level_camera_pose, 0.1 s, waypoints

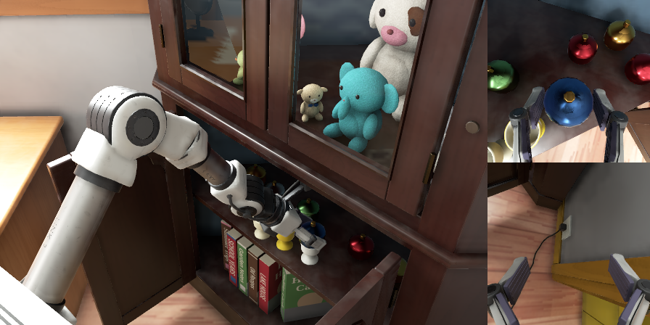R 309 851 137, 28 71 64, 90 -43 9, 96. L 141 778 738, 67 71 21, 31 -1 -95, 62. Camera 867, -1 62 79, 100 2 0
R577713284528571564590457509096 L535694434567571521531499405062

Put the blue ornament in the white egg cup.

L535694434568571521530500405069
